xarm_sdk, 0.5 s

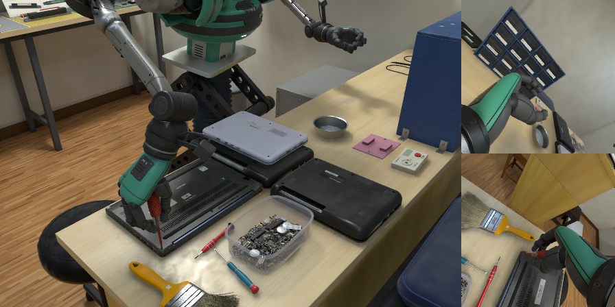R 318 -671 86, -2 22 -98, -31 -93 -20, 10, tips 15 32 124, 24 58 126, 7 56 125, -10 44 56, -22 42 50. L 363 212 207, 37 -93 -2, -93 -36 -3, 42, tips 15 -18 124, 23 -75 126, 6 -75 125, -10 -40 66, -21 -39 60. Base. Camera 765 -1092 584, -47 72 -51, 84 54 -2
right.set_servo_cartesian([318.0, -671.2, 86.1, -168.3, 4.8, -17.2])
right.set_gripper_position(88)
right.move_thumb(15.5, 32.2, 124.2)
right.move_index(23.7, 58.0, 125.7)
right.move_middle(6.6, 56.3, 124.9)
right.move_ring(-10.0, 43.7, 56.0)
right.move_little(-21.6, 42.3, 50.5)
left.set_servo_cartesian([362.7, 211.6, 206.8, -122.1, -87.8, -126.5])
left.set_gripper_position(370)
left.move_thumb(14.5, -18.1, 124.5)
left.move_index(23.2, -74.8, 125.6)
left.move_middle(5.9, -74.9, 125.4)
left.move_ring(-10.2, -40.4, 66.1)
left.move_little(-21.4, -38.8, 59.6)
base.move(0.0, 0.0, 0.0)

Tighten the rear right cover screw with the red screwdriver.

right.set_servo_cartesian([318.4, -669.5, 83.8, -168.0, 5.2, -43.8])
right.set_gripper_position(5)
right.move_thumb(16.7, 49.7, 119.1)
right.move_index(21.5, 48.0, 122.3)
right.move_middle(6.4, 51.2, 122.7)
right.move_ring(-9.9, 43.6, 55.7)
right.move_little(-21.2, 42.4, 50.5)
left.set_servo_cartesian([363.2, 211.3, 206.7, -123.2, -87.8, -125.4])
left.set_gripper_position(372)
left.move_thumb(14.6, -18.2, 124.5)
left.move_index(23.2, -74.9, 125.5)
left.move_middle(5.9, -75.0, 125.4)
left.move_ring(-10.2, -40.5, 65.6)
left.move_little(-21.1, -38.8, 59.6)
